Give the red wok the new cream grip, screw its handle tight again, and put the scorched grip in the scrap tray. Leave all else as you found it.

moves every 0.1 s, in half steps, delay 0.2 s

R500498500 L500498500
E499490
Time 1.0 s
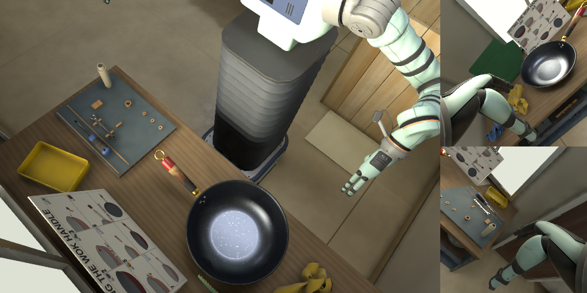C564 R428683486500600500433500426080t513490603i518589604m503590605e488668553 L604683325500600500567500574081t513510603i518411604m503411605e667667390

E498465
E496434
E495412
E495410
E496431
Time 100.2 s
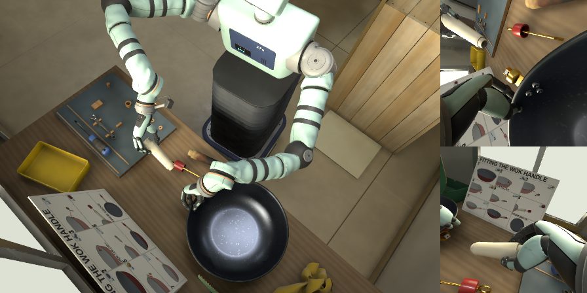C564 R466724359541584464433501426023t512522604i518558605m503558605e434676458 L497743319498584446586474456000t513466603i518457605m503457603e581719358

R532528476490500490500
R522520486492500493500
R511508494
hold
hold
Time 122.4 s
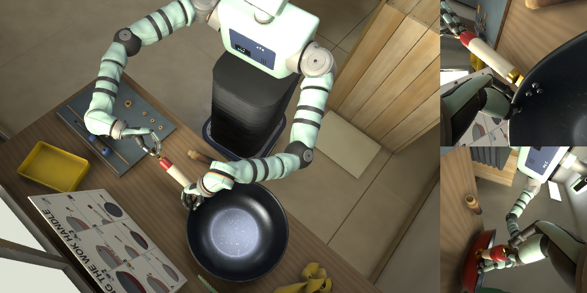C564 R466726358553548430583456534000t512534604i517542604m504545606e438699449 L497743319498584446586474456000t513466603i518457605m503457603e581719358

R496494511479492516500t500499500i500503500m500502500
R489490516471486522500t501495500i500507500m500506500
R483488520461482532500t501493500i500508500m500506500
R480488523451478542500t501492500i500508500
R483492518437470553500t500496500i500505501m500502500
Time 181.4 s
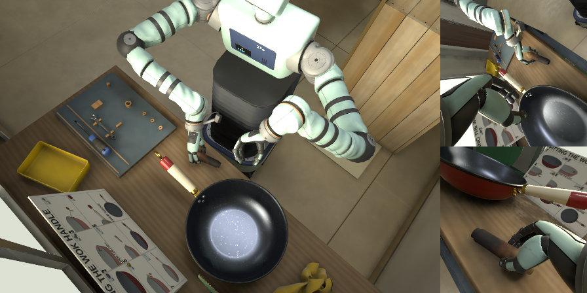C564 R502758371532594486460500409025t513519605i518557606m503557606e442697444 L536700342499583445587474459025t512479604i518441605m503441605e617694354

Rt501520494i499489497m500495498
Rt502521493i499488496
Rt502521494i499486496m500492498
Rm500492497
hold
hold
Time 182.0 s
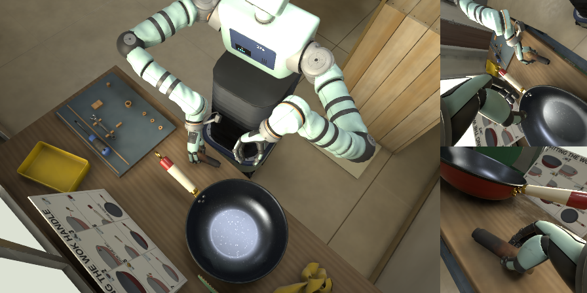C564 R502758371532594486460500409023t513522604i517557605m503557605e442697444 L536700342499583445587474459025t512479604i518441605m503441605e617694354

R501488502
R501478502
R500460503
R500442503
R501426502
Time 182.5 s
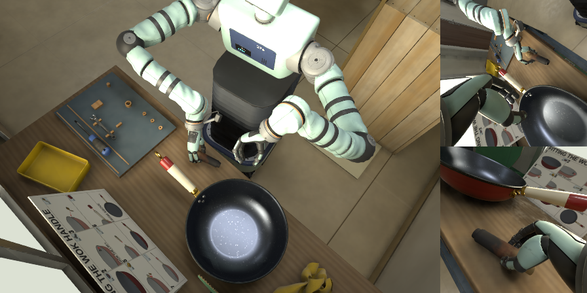C564 R502755371531594486460500409023t513521605i517556605m503557605e441694444 L536700342499583445587474459025t512479604i518441605m503441605e617694354

R500414503
R500406503
R500404503
R502404503500500500500
R501412502
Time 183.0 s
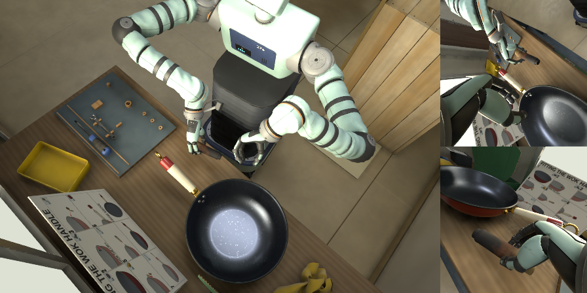C564 R502733371531594486459500409022t513521605i517556605m503557605e441679446 L536700342499583445587474459025t512479604i518441605m503441605e617694354

R501432502t501521494m501493498
R500452503
R500474503
hold
hold
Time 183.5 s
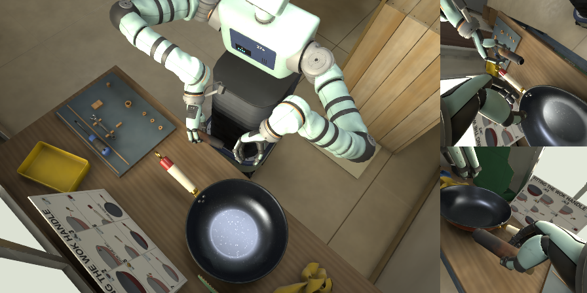C564 R502715371531594486459500409023t513521605i517556605m504557605e442670448 L536700342499583445587474459025t512479604i518441605m503441605e617694354

B500499500
B502494500
B506483500
B510471500
B514461500
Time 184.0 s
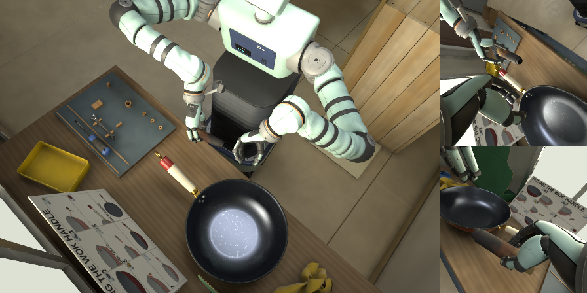C564 R501715371531594486459500409023t513521605i517556605m504557605e438670449 L536700343498583445587474459025t512479604i518441605m503441605e613694355

B518453500
B520446500
B521442500
B522441500
B521442500
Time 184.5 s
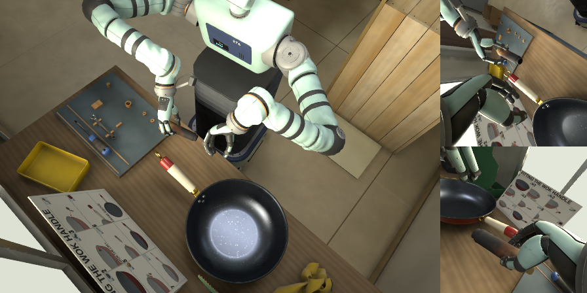C564 R471715378531594486459500409023t513521605i517556605m504557605e411670456 L505700350499583445587474459025t512479604i518441605m503441605e586694362

B520446500
B517453499
B514461499
B511471500
B507482500
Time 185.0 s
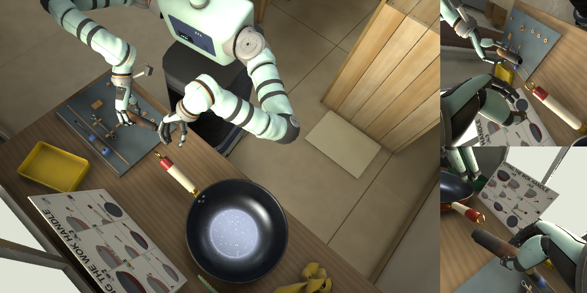C564 R442715386532594486459500409023t513521605i517556605m504557605e382670463 L476700357499583445587474459025t512479604i518441605m503441605e557694369

hold
hold
hold
hold
hold
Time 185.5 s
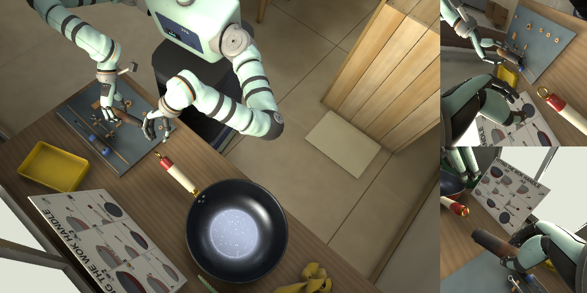C564 R438715386531594486459500409023t513521605i517556605m504557605e378670464 L472700358499583445587474459025t512479604i518441605m503441605e553694370

hold
hold
hold
R484500502500502500500
R462506503500506500500
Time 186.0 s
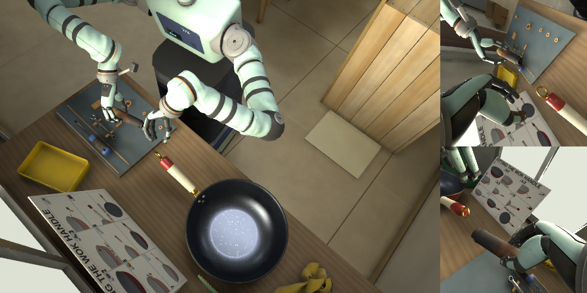C564 R438715386531594486459500409023t513521605i517556605m504557605e378670464 L472700358499583445587474459025t512479604i518441605m503441605e553694370

R437512503499510498500
R417514503499512498500
R404516502500514500500
R401518502500514500500
R403518501498514501500
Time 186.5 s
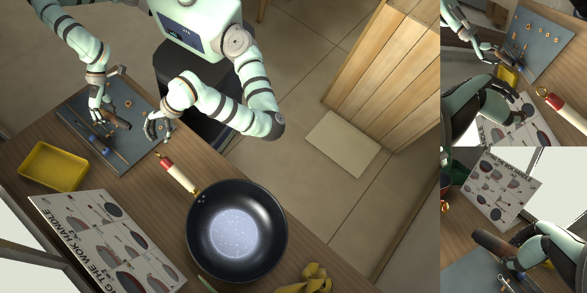C564 R422719386531594484452500412023t513521605i517556605m504557605e371673473 L472700358499583445587474459025t512479604i518441605m503441605e553694370

R406518498498514501500
R414520482499512498500
R421522465499508498500
R430522447
R436522435
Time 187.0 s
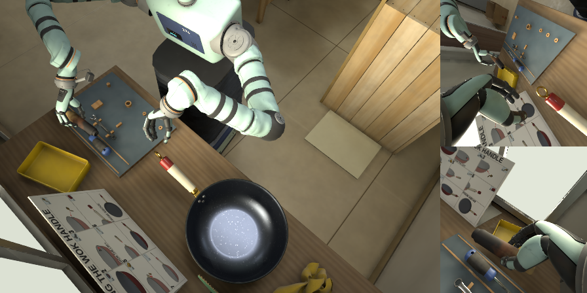C564 R397725382530593480442501418023t513521605i517556605m504557605e367679479 L472700358499583445587474459025t512479604i518441605m503441605e553694370

R440524430
R443528431
R450534440
R459536449
R471532465
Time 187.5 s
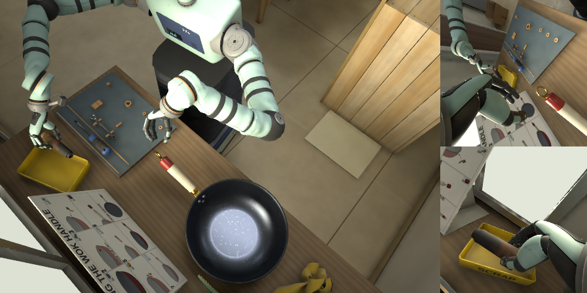C564 R379733364530593480442501419023t513521605i517556605m504557605e373687466 L472700358499583445587474459025t512479604i518441605m503441605e553694370

R484524479
R494510492
hold
R501496502
hold
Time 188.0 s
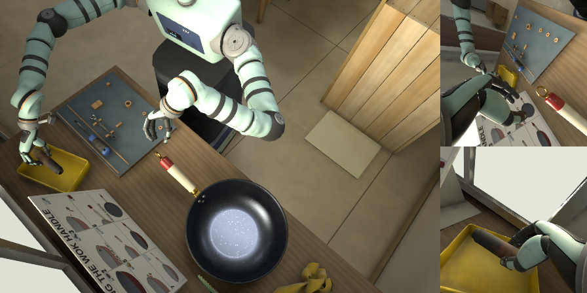C564 R373740357530593479442501419023t513521605i517556605m504557605e377692460 L472700358499583445587474459025t512479604i518441605m503441605e553694370

hold
R504506505
R508518507500502500500
R506530508
R505540506
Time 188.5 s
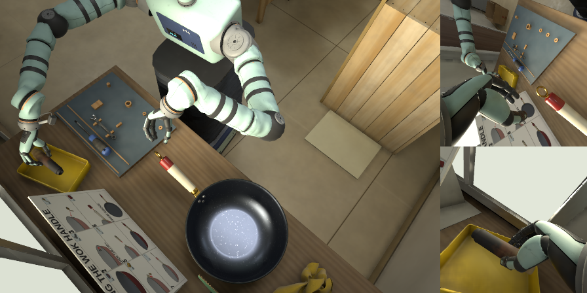C564 R373742357529593479441500419023t513521605i517556605m504557605e377694460 L472700358499583445587474459025t512479604i518441605m503441605e553694370

R504544505
R502544503
R502536503
R501526504
R501514504
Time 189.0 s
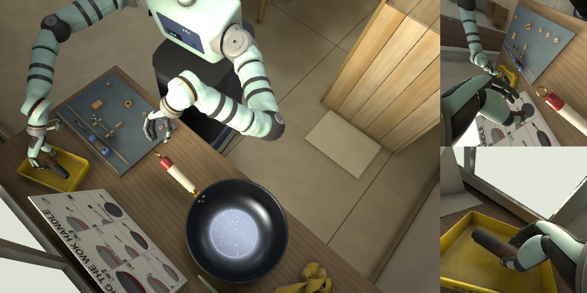C564 R374754357529593479441501419023t513521605i517556605m504557605e378700459 L472700358499583445587474459025t512479604i518441605m503441605e553694370

R501506504t501516495i500490497m500494498
Rt500505499i500497499m500498499
Rt500499500i500501500m500501500
Rt500499500i500501500m500501500
Rt500498500i500502500m500502500
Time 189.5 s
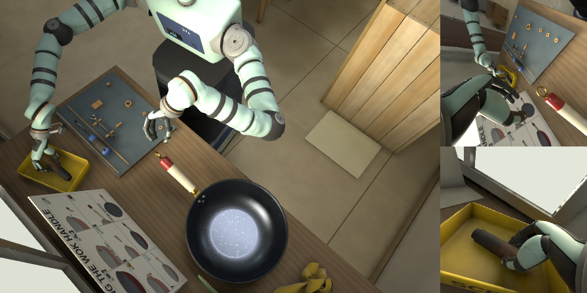C564 R374757358529593479441500419025t513520605i517558605m504558605e378701459 L472700358499583445587474459025t512479604i518441605m503441605e553694370

Rt500498500i500502500m500503500
R502496503t500494500i500506500m500506500
Rt500492500i500508500m500507500
Rt500494500
hold
hold
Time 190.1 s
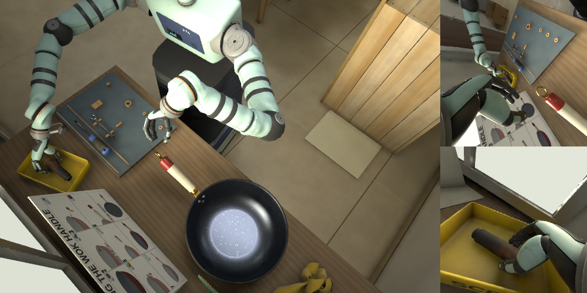C564 R374757357529593479441500419040t512513605i517566605m504566605e378701459 L472700358499583445587474459025t512479604i518441605m503441605e553694370

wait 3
R502482503
R501464504
R501442504
R501424504
R506416508
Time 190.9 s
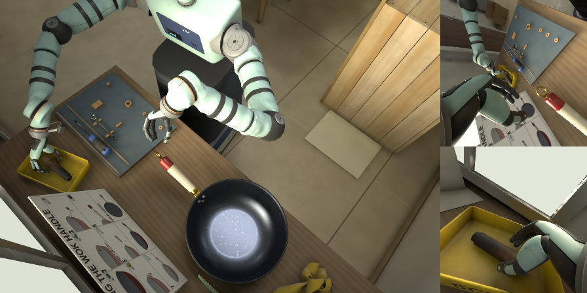C564 R374752358529593479441500419042t512512605i517567605m504567605e377697460 L472700358499583445587474459025t512479604i518441605m503441605e553694370

R511416514
R523420528
R534422542
R543426553
R549428558
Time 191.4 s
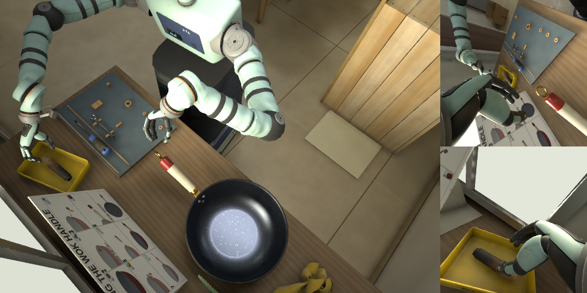C564 R377731362529593479441500419042t512512605i517567605m504567605e373684466 L472700358499583445587474459025t512479604i518441605m503441605e553694370

R549430558
R547436555
R537450542
R526464531
R513480518
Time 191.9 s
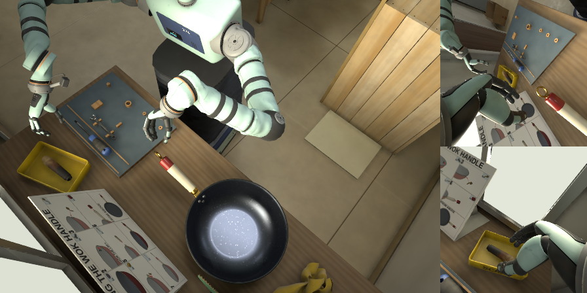C564 R389713376528593478441499420042t512512605i517567605m504567605e369672477 L472700358499583445587474459025t512479604i518441605m503441605e553694370

hold
R501498502500500500500
hold
hold
hold
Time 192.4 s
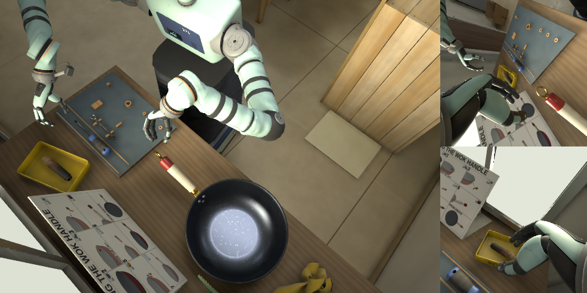C564 R392710379529593479441500419042t512512605i517567605m504567605e369671479 L472700358499583445587474459025t512479604i518441605m503441605e553694370

hold
hold
hold
hold
hold
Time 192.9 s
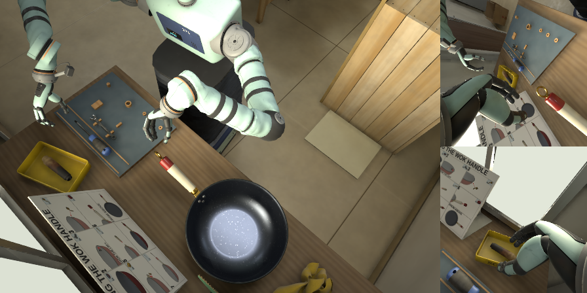C564 R392710379529593479441500419042t512512605i517567605m504567605e369671479 L472700358499583445587474459025t512479604i518441605m503441605e553694370

hold
hold
hold
hold
hold
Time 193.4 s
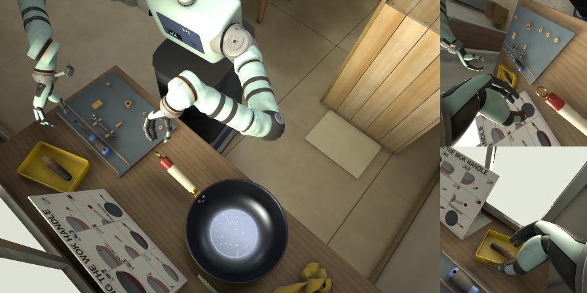C564 R392710379529593479441500419042t512512605i517567605m504567605e369671479 L472700358499583445587474459025t512479604i518441605m503441605e553694370

done
